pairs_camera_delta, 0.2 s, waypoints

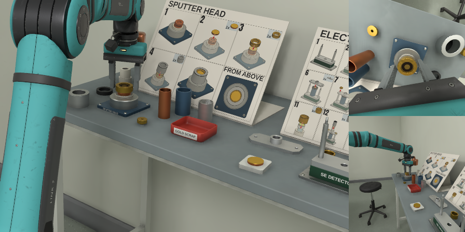R -139 -87 1623, -5 93 37, -99 -11 12, 56. Camera 600, 5 -93 -37

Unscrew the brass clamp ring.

position x=-1 y=+0 z=+0 rotation rx=-2.0 ry=+33.1 rz=+13.4
